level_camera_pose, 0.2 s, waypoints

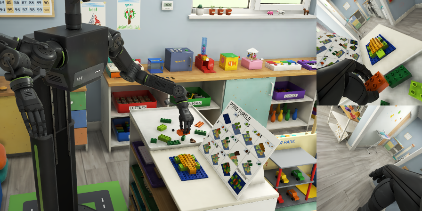R -339 488 924, -1 100 0, 63 0 -78, 81, tips 13 -10 103, 18 89 104, 3 90 105, -11 90 102, -24 88 86. L 173 831 1602, -1 100 -1, -42 0 91, 26, tips 13 -21 104, 20 -60 105, 6 -60 105, -8 -36 47, -18 -35 43. Base. Camera 910, 2 40 92, 100 -5 0
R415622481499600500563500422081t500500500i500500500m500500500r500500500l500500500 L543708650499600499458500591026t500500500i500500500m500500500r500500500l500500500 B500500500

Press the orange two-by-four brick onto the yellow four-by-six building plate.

R415622481499600500563501422081 L546707634500600498465502594011t502479493i499511497m500510497l501501501
